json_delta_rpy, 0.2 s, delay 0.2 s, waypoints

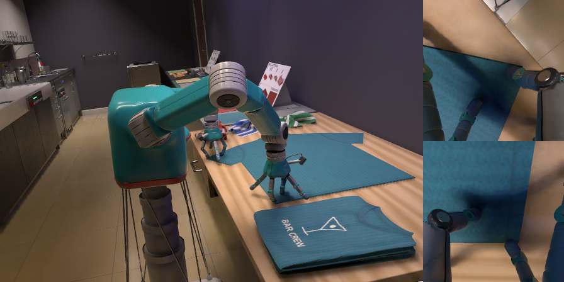R 393 -323 813, 0 1 -100, -71 -71 0, 43, tips 0 -28 123, 95 0 110, 0 29 123, -95 0 110. L 281 171 816, 0 1 -100, -100 1 0, 45, tips 0 29 123, 95 0 110, 0 -29 123, -92 0 113. Base. Camera 22 -1403 1357, 15 95 -29, 98 -19 -11

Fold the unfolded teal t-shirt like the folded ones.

{"right": {"position": {"x": -0.6, "y": -0.8, "z": -2.9}, "rotation": {"roll": -0.1, "pitch": 0.2, "yaw": 0.0}, "grip": 0.35, "thumb": {"thumb_x": 0.0, "thumb_y": -1.2, "thumb_z": 0.8}, "index": {"index_x": 2.3, "index_y": 0.0, "index_z": -2.3}, "middle": {"middle_x": 0.0, "middle_y": 0.5, "middle_z": 0.3}, "ring": {"ring_x": -2.1, "ring_y": 0.0, "ring_z": -2.1}}, "left": {"position": {"x": 0.6, "y": -0.4, "z": -1.9}, "rotation": {"roll": 0.0, "pitch": 0.1, "yaw": 0.3}, "thumb": {"thumb_x": 0.0, "thumb_y": 0.4, "thumb_z": 0.1}, "index": {"index_x": 2.2, "index_y": 0.0, "index_z": -1.3}, "middle": {"middle_x": 0.0, "middle_y": 0.1, "middle_z": 0.1}, "ring": {"ring_x": -5.1, "ring_y": 0.0, "ring_z": -3.9}}, "base": {"forward": 0.9, "left": 0.0, "turn_left": 0.0}}
